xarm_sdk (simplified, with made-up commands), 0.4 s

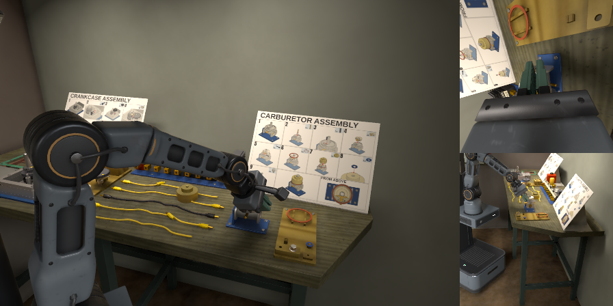R 537 64 96, 65 6 -76, -62 -53 -58, 5. Base. Camera 92 -457 514, 50 78 -37, 85 -53 2
arm.set_servo_cartesian([536.8, 63.7, 96.1, -142.7, -18.3, -62.8])
arm.set_gripper_position(44)
base.move(0.0, 0.0, 0.0)

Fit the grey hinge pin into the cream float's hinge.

arm.set_servo_cartesian([527.1, 75.3, 96.2, -142.7, -18.3, -62.7])
arm.set_gripper_position(51)
base.move(-0.2, 0.0, 0.0)
